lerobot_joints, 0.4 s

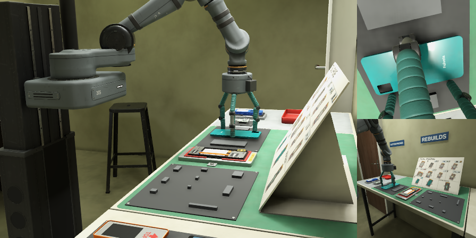R joints -56 33 49 101 -9 35 73, 506 278 15, 0 0 -100, -86 -50 0, 114. Torso joints 806. Base. Camera 781 -1026 358, -34 91 -22, 94 34 -3
{"j1.pos": -55.5, "j2.pos": 33.0, "j3.pos": 48.5, "j4.pos": 101.1, "j5.pos": -8.9, "j6.pos": 35.2, "j7.pos": 73.2, "grip.pos": 89, "t1.pos": 805.7, "forward.pos": 0.0, "left.pos": 0.0, "turn_left.pos": 0.0}

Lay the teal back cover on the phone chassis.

{"j1.pos": -55.6, "j2.pos": 33.1, "j3.pos": 48.5, "j4.pos": 101.1, "j5.pos": -8.9, "j6.pos": 35.1, "j7.pos": 73.2, "grip.pos": 82, "t1.pos": 805.7, "forward.pos": 0.0, "left.pos": 0.0, "turn_left.pos": 0.0}
